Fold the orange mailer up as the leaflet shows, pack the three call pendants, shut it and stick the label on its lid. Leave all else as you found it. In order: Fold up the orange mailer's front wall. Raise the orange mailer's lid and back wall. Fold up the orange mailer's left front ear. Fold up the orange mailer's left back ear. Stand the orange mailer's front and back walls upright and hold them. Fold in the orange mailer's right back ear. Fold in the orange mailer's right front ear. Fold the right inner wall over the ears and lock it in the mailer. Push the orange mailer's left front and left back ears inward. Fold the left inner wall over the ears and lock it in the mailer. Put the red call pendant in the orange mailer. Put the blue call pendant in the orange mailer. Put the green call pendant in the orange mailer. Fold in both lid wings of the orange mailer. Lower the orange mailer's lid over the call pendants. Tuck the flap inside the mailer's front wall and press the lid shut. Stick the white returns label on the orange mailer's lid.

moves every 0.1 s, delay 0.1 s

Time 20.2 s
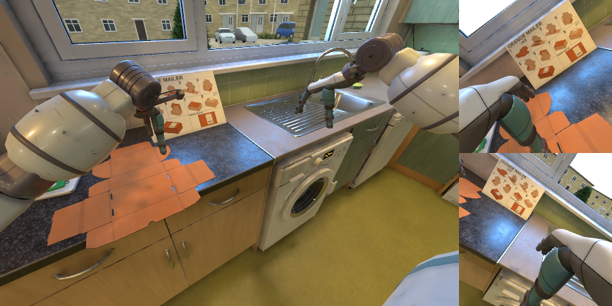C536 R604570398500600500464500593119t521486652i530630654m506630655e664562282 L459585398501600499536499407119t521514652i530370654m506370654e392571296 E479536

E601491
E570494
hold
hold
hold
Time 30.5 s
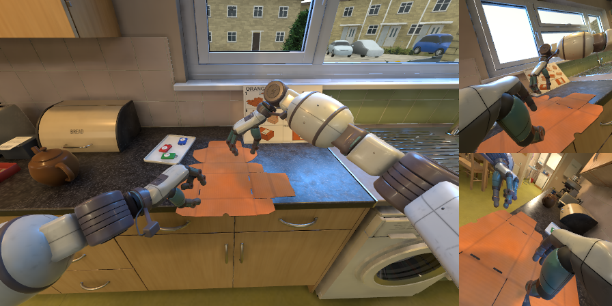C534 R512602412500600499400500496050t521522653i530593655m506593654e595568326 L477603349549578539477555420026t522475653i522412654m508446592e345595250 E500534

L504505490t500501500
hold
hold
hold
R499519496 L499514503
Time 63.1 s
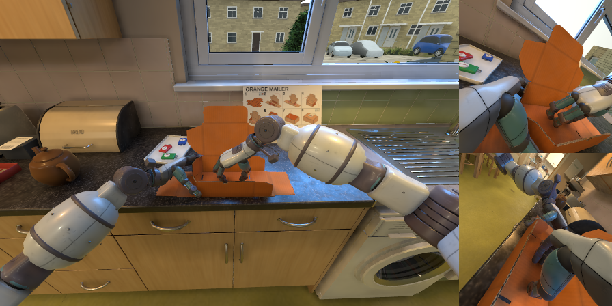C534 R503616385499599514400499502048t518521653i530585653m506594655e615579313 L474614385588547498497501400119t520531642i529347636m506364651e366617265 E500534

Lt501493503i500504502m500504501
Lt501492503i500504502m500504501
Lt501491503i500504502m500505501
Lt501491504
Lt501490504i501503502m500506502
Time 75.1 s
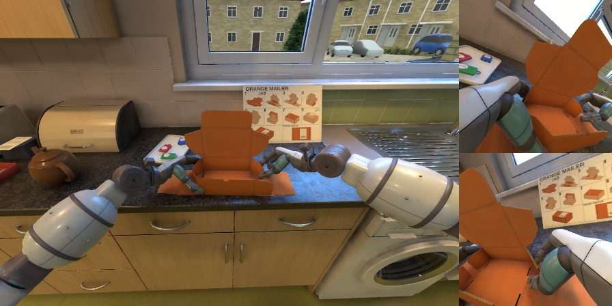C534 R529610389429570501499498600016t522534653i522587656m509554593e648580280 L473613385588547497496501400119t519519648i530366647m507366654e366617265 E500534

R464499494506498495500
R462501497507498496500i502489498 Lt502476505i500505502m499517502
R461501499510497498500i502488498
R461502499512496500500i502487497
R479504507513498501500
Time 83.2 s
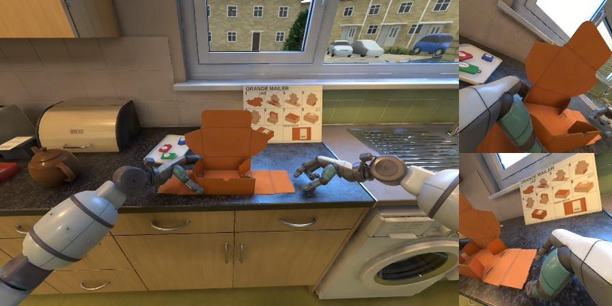C534 R570615381424564493494504600037t521519653i521597655m509554593e662569256 L474612385590544497497500400119t520517649i530364646m507364653e366617264 E500534

R495500500 L498490500499500494500
R494499500 L498491500500500495500
R491500500 L500495500500500496500t497483503
R487500499
R485500499 L500500500
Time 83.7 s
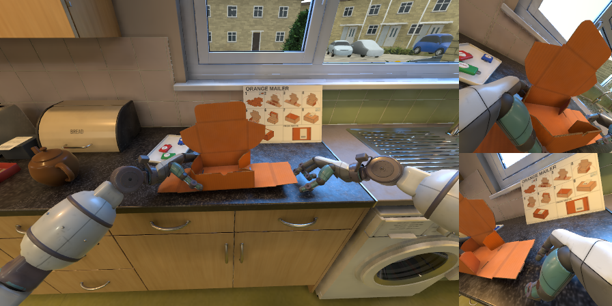C534 R566615381424564493494504600038t521518653i521598655m509554593e662570258 L474608385593537497497500400119t519517649i530364646m507364654e367618263 E500534

R485500500
R485500500
R486499499 L500501500
R491494499 L501504500500500502500
R496488500 L501507500500500504500
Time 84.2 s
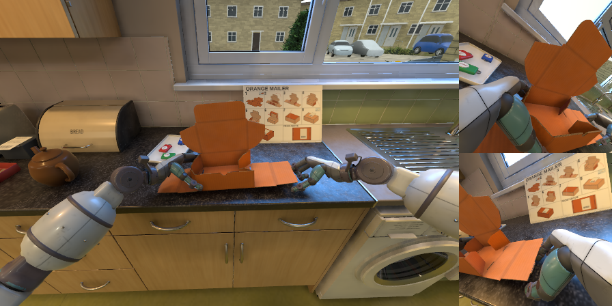C534 R559614380424564493494504600038t521518653i521598655m509554593e661571260 L474609385592538497497500400119t519517649i529364646m507364654e367618263 E500534

R496484500501501498500 L502508500500500505500
R493484499502501496500e501489504 L502509500500500505500
R487486499507498493500i500501499 L502509500500500505500
R485487499512494491500 L501509500500500505500t497484503
R486490499514490491500
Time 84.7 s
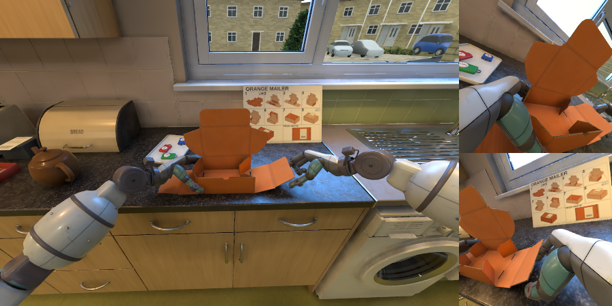C534 R555607381430571497491496600038t521517653i521598654m509554593e661568262 L474613385589546497497500400119t519517649i530364646m507364653e367617265 E500534

R491492500514487492500i501500500 L500504500
R494494501513485493500 L500504500
R495494501512485493500
R495493501512485493500
R495493501512484493500
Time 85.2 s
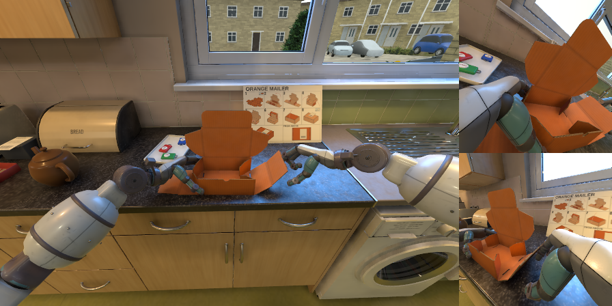C534 R552603381441581499464475590039t521517653i522598654m509554593e659570265 L474613385588547497497500400119t519517649i530364646m508364654e366617265 E500534

R495494501511484492500i500500501
R496494502510484492500
R496493503509484492500e492502515
R495493503509483492500e491501517
R495493503509483491500
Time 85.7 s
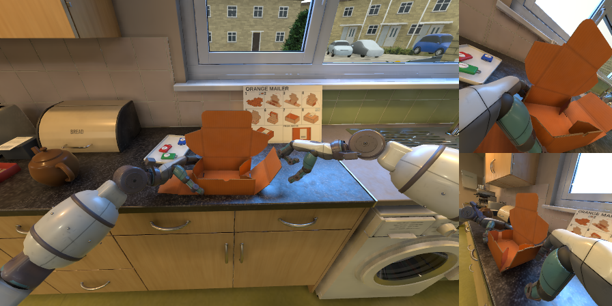C534 R550601381452588498439468573039t521517653i522598655m509554593e655572272 L474613385588547497497500400119t519518649i530364646m508364654e366617265 E500534

R496494502509484492500
R498497501506490495500
hold
R499500500
Ri500500499
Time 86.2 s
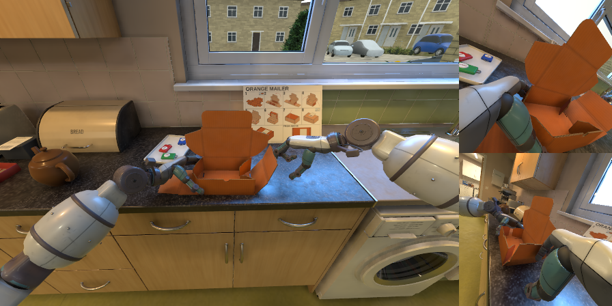C534 R549599382459591500427468560038t521517653i522598655m509554593e653573276 L474613385588547497497500400119t519518649i531364646m508364654e366617265 E500534

hold
hold
R497496502503491497500 Lt497488502i499507502m499516502
R495492503506483494500 Lt499496501i500502501m500506501
R492489504507478493500 Lt500501500i500499500m500499500
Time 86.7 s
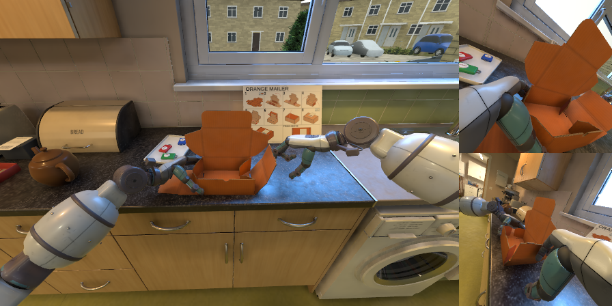C534 R549598382462593499420468551038t521517653i521598654m509554593e650573279 L474613385588547497497500400119t519518649i531363646m508363653e366617265 E500534

R492489503507477492500 Li500499500
R491490502507476492500i500501501e480495530 Lt500500499i500500499m499500499
R491490502507477492500i500502501 Lt500500499i500501499m499500499
R491490502507477492500 Lt500500499i500501499m500499499
R491491501507478492500 Lm500499499
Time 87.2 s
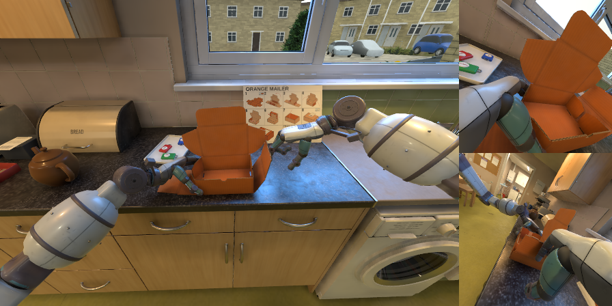C534 R546592383474597499404474513038t521517653i521597655m509554593e641572292 L474614385588547497497500400119t519522647i531360643m508361652e366617265 E500534

R493494501505485494500
Ri500503500
Lt502498500i500502501
Ri500504499
Lt501498501i500503502
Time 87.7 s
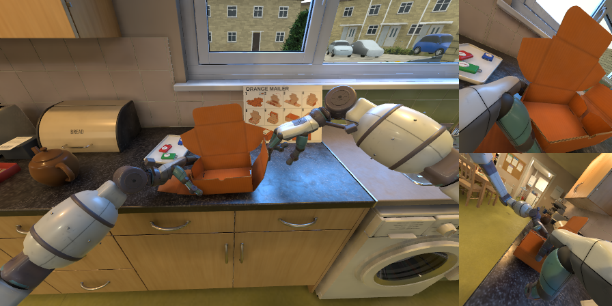C534 R545591383478598500402478499038t521517653i521598655m509554593e637571297 L474614385588547497497499400119t519522646i531358643m508360651e366617265 E500534

Lt501498501
Lt503502500i499493497m498505501
Ri501502500 Lt502499501i499494497m498506501
Lt502492503i499500500m498508501
Lt502480506i499508504m499511502
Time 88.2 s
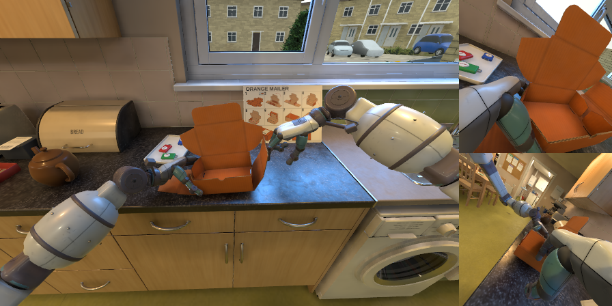C534 R545591383478598500402478499039t521517653i522599654m509554593e638571297 L474614385588547497496500400119t520523646i530353641m506362651e366617265 E500534

Lt502472507i499513505m500513502
Lt501474506m500514502
Lm500515502
Li500507503
Ri499502501 L502503500499499502500i500506503
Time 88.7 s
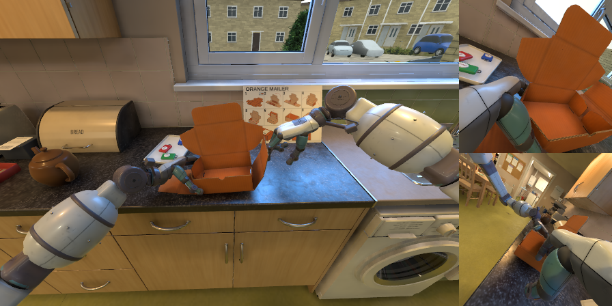C534 R545591383478598500402478499039t521517653i522598654m509554593e637571297 L474614385588547497496500400119t520519647i530359643m506362651e366617265 E500534

L503503500499499505500t500477506
L505503500500499507500
L505503500500499508500
R495501500500500502500i500503499 L506503500500499509500
R487503499500500507500 L506503500500499510500
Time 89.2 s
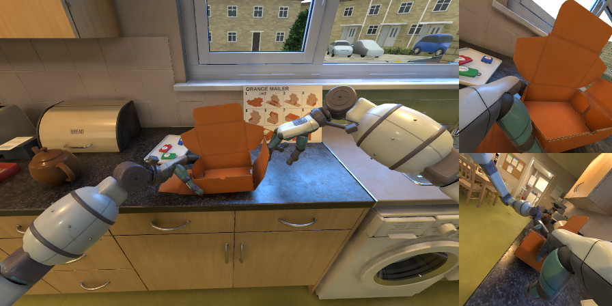C534 R545591384477597500403477499038t521517653i521596655m509554593e638571297 L474614385583555497496500400119t520519647i528359643m508363651e366614267 E500534

R480505499499500511500i500505499 L506504500500499508500
R476508499499500511500 L507504500
R474509499500500507500i500509500e493512503 Lt503476506i502509504m498514502
R473510499e493506505
R474510499i500509500e491503508
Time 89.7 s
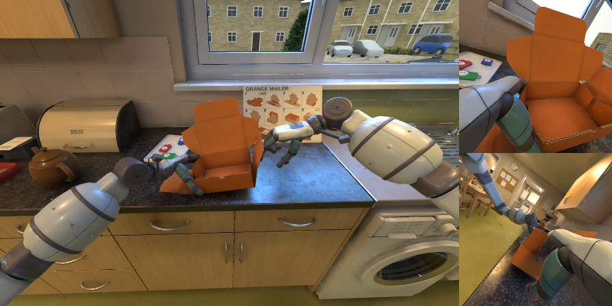C534 R535592383461592500408461499038t521517653i521598655m509554593e635578296 L475614385581559497496501400119t520518648i528358643m507362651e366613269 E500534

R476512499e490503509 Lt501476505i501509504m499516503
R480513500
R481515500
R485513500
Li499506502m500517503
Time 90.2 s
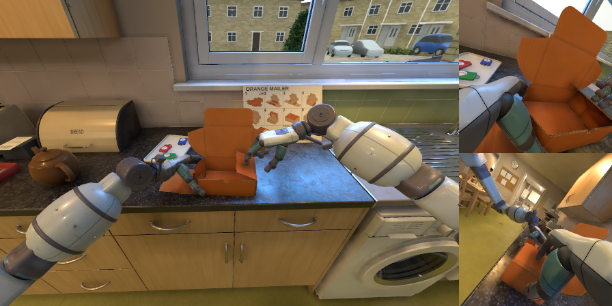C534 R525598383462593500407462499041t521517653i521602654m509554593e631581299 L476615385579561498497501400119t519517648i529361644m507362651e366614269 E500534

R497503500i500501500 L501500500499500500500
Ri500499500
Ri500498500
Ri500497500
Ri500497500 Lt502483504i499504502m501513503
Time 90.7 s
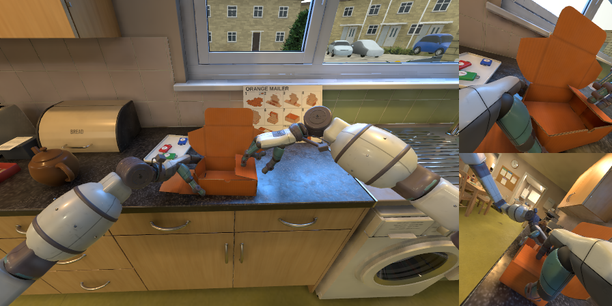C534 R524599383462593500407462499040t521517653i521602654m509554593e631582299 L476615385579561498497501400119t519517648i528361644m506362651e366613269 E500534

Ri500496500 Lt500494501i500501500m500504501
R500502499i500496500 Lt499500500i500500499m500499500
R496507497500502500500i500495500 Lt500501499i500500499m500499499
R491511495500503499500
R486512496500503496500i501496500
R483509498500502491500
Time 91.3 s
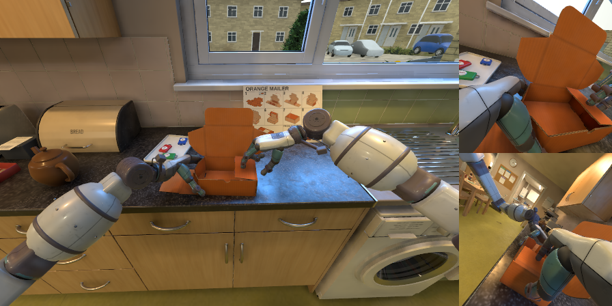C534 R521602382464593501407464502038t521517653i521597654m509554593e631583298 L476615385579561498497500400119t519519647i528359643m507360650e366614269 E500534

R486508500500501487500
R491507500500500485500e492481516 Li500500501m500502501
R496505501500500485500i500500501e492480516 Lt500499501
R497505500500500486500e491482515
R498503500500500491500i500501501
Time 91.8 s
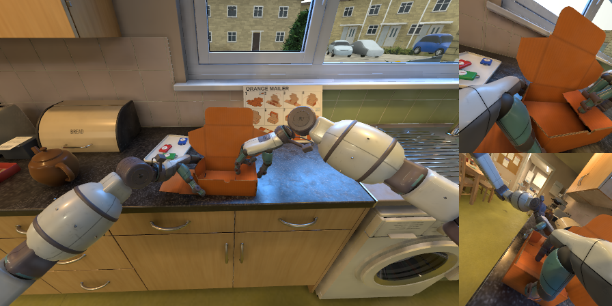C534 R518605382484599501401484503038t521517653i522596655m509554593e627575306 L476615385579561498497500400119t519519647i528358643m507360651e366613269 E500534

R499501500i500501500 Lt500498501i500502501
hold
Ri500501500 Lt500497501i500502500
Ri500501500 Lm499502500
R501502500500500498500t501504500i500499500 L500501500t501496501
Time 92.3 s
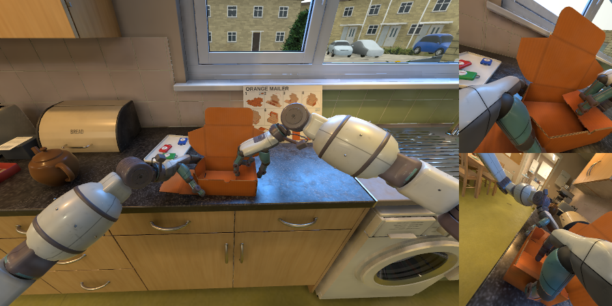C534 R518605381489599501401489503038t521517653i522597655m509554593e626574306 L476615385579561498497500400119t519520647i528359643m506360651e366613269 E500534

R502505500500500495500t501505500
R503506500499500493500t500505500
R503506500499500492500t500504500
R503506500500500492500t500504500 Lt500496501
R503507499500500492500t500504500 Lm499503500
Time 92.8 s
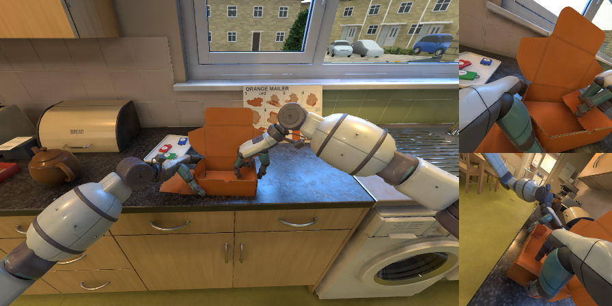C534 R519608381500600500400500503032t521524653i521597655m509554593e625571309 L476615385579561498497500400119t520519647i528359643m506360650e366614269 E500534

R503507499500501492500t500504500
R503507500500501492500t500504500 Li501502501
R503505500500500494500t500504500 Lt499496501
R503503500t500504500
R504503500t500504500 Lm499503501
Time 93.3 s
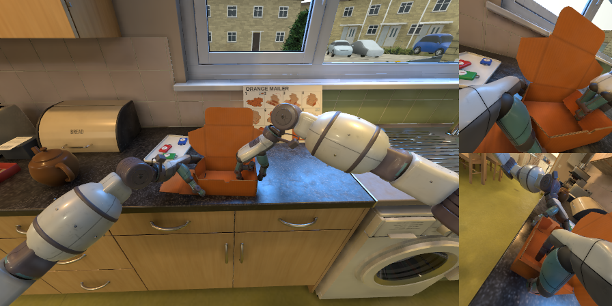C534 R521610381510600500401510504026t522529653i521597655m509554593e623569310 L476615385579561498497500400119t519519647i529359643m506361650e366614269 E500534

Rt500504500
R503502500t500504500
R503502500t500504500 Li500502501m499503501
R504503500t500504500 Lt499495501
R504503500500500501500 Lm499503502
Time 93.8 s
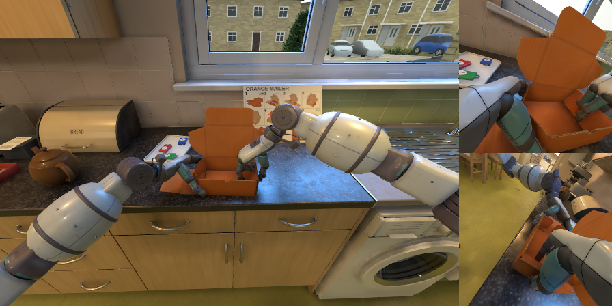C534 R522611381510599500401510504021t522535653i521597655m509555593e624570310 L476615385579561498497500400119t520518647i529360643m506361650e366614269 E500534

R505503500t500503500 Li499501501
R505504500t500503499i501495499 Lt498496501
Rt501514496i502484498m500499497
Rt502524492i503474495m500500496 Lt497497501i499502501m499504501
Rt502527490i503475494
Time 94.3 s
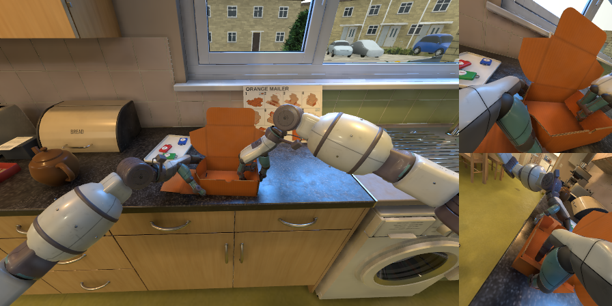C534 R523611381510600500401510503013t522538653i523589654m508556592e624570309 L476615385579561498497500400119t520517648i528359643m506360651e366614269 E500534

Rt503530489i503482495m500500496 Lm499504500
Rt503530489i501491498m500500496
Rm500500496 Lt497496501i500502500m500504500
Rt504528489i500496499m500500496
hold
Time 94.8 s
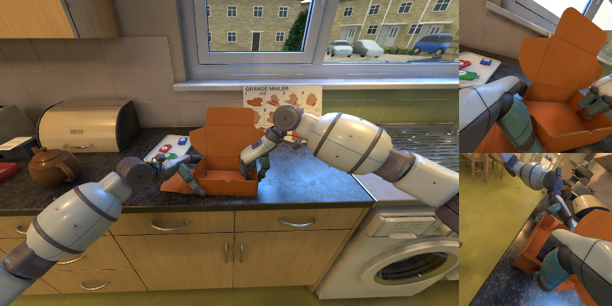C534 R524612381511599500401511503000t522546651i525571651m508561590e624570309 L476615385579561497497500400119t519518648i528360643m506361651e366613269 E500534

Rm500499496
Rm500499496
R499500501500501503500t503519493i500497499m500500498
R499495501500501505500t501506498i500499500m500499499
R499489502500501507500t500499500i500499500m500499501 Lt499496501i500501500m500505501
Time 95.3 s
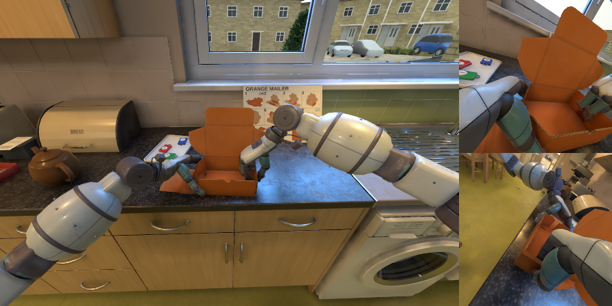C534 R524611381509600500400509503002t522545652i525572651m508563589e625570309 L476615385579561497497500400119t518518647i528360643m507360650e366613269 E500534

R499484502500501508500t500499500i500501500 Lm499505501
R499483503500501507500m500499500e505497497 Li501501501
R499484503500500507500t500502499i500500499 Lt499496501
R500483503500500507500t500502498i500501499 Li501501501
R500484503500500507500t500496499i499509501m500497500
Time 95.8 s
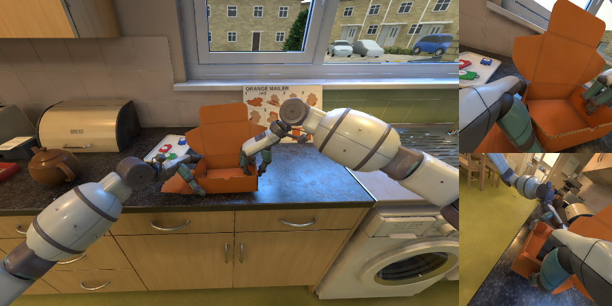C534 R523604382499600500400499503011t522538653i524576652m508563591e626569308 L476614385579561498497500400119t520518647i528359643m507361650e366614269 E500534

R501484503500501506500t500488499i498518502m501495498
R501489502t500484500i497523502m501494498
Rt500484500i497521501m500495502 Lt498495501
Rt500488500i499509501m500496503
Rt500496501i500498501
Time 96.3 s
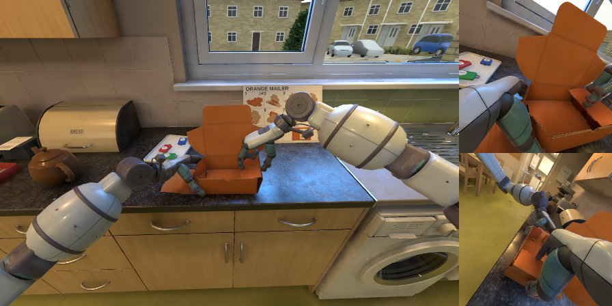C534 R522599383493600500400493504041t522518652i521603654m508556592e627569307 L476615385579561498497500400119t518518647i529359643m506361650e366614269 E500534

Rt500502501 Lt500496502
Rt500503501i500495500
Rt500501500i500495500 Lt501495502
Ri501495500
Rm499497502 Li499501500
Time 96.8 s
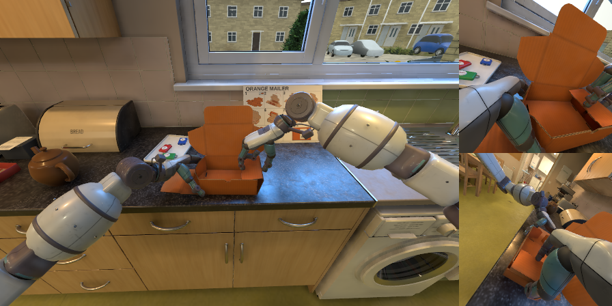C534 R522599383493600500400493504037t522517653i522595655m509555593e627569307 L476615384579561498497500400119t518519648i529359643m506361650e366614269 E500534

Ri500497500m499502508 Lt502495501
Rm499503508
Rm499503509 Lm499505502
Ri500499500m500504508 Lt501495502
Rm500504508
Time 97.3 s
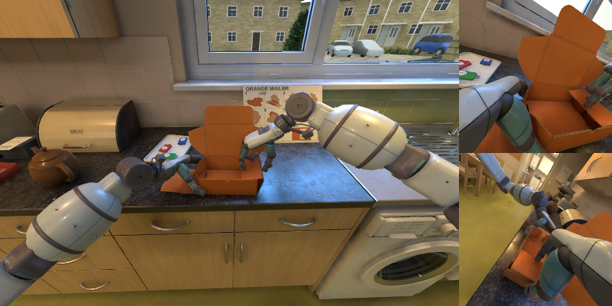C534 R522599383493600500400493504038t521517653i522594655m507556604e627569307 L476615384579561498497500400119t519518647i528359643m506361651e366613269 E500534

Rm500505508
Rm499506508
Rm499506508
Rm500507508 Lt501494502
Rm500507508
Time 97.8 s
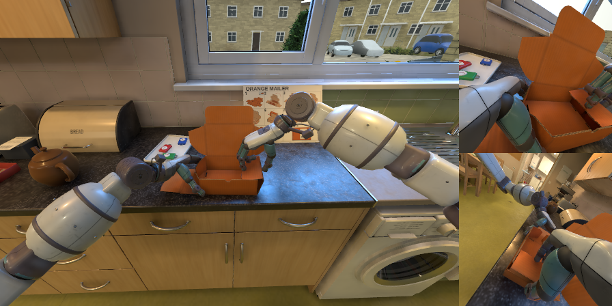C534 R522599383493600500400493504043t521517653i522593655m507567618e627569307 L476615385579561498497501400119t519519648i528359643m506361651e366614269 E500534

Rm500508508
Rm500508507
Rm500506506 Li500501501m500505501
Rm500504505 Lt500494501
Rm500502505
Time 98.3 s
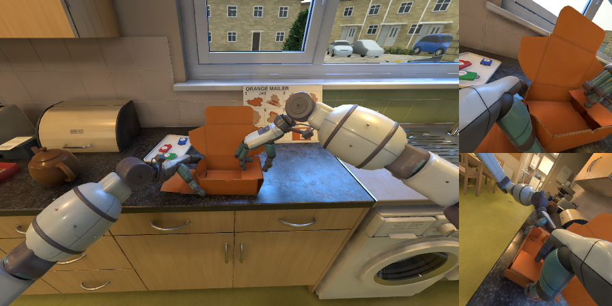C534 R522599383493600500400493504047t521517653i522594655m507575628e627569307 L476615385579561498497500400119t519518647i528359643m506361651e366614269 E500534

R500500499m500502504 Li500502501
Rm500502504
R500500500m500502504 Lm499505500
Rm500502504
Rm500503504 Li500502500
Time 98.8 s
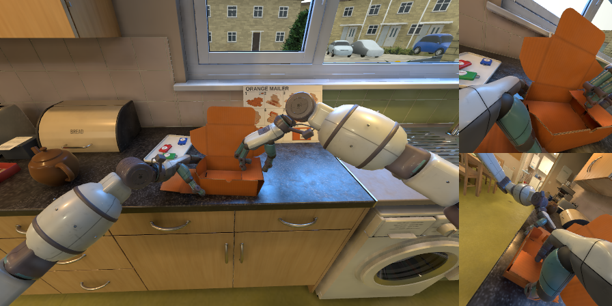C534 R522599382493600500400493504048t522517653i522594655m506577634e627569307 L476615384579561498497500400119t519517648i528359643m506361650e366614269 E500534

Rm500503504
R499506500500500499500m500503504
R499512500500500498500m500503504 Lm499506502
R499517500500500497500m500503504
R499517500500500496500m500503504 Lt500496502i500502501
R500519500500500496500m500503504 Lm500506502
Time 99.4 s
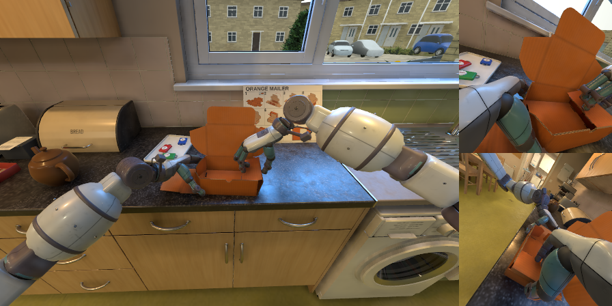C534 R522603383496600500400496504049t522517653i522594655m506581640e626570308 L476615385579561498497500400119t519517648i528359643m506360650e366614269 E500534

R501522500500500496500m500503504
R502527501m500503504e499503500 Lt501496501
R503531501m500504504e500505499
R503521501 Li500502501
R502515499m501504504
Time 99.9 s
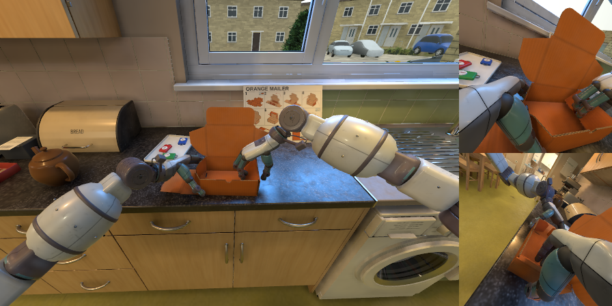C534 R523613382499600500400499504052t522517653i522594655m506587647e626573306 L476615384579561498497501400119t519519647i528360643m507361651e366613269 E500534

R501509499m502504503 Lm499505501
Rm502503503
R500501501m502503503 Lm499505501
Rm501502503
Rm500502503
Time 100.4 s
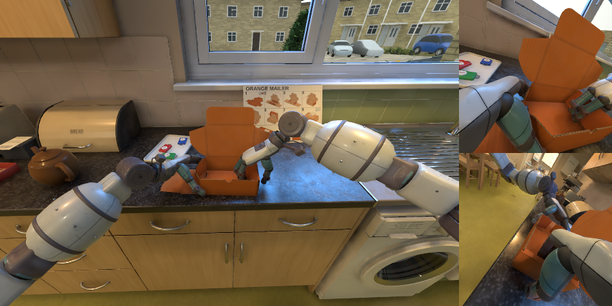C534 R523615382500600500400500504055t522517653i523593655m507592652e626574306 L476614384579561498497500400119t519519647i528360643m506361651e366614269 E500534

Rm499503503 Lt500494501i499501500
Rt502516501i505489500m499493502
Rt501517501i505485498m499486495
Rt502524497i505485497m500486495 Li500501500m499505501
Rt503525495i504485497m500486495 Lt499496501
